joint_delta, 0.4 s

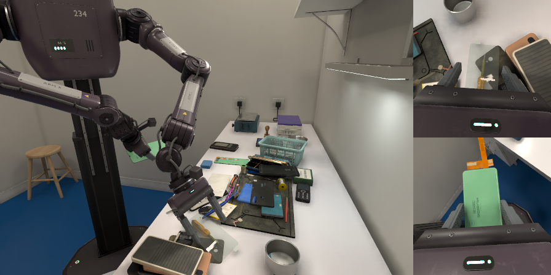R joints 65 1 -115 88 -36 14 -97, 183 184 887, -55 48 -68, 82 18 -54, 72. L joints 50 31 -89 67 -25 -51 -72, 603 228 802, 54 28 -79, 23 -96 -19, 82. Torso joints 851. Camera 1027 4 1214, -84 44 -32, 48 88 -3

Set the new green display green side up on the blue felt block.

R500500500500500500500483 L493483486467523516493497
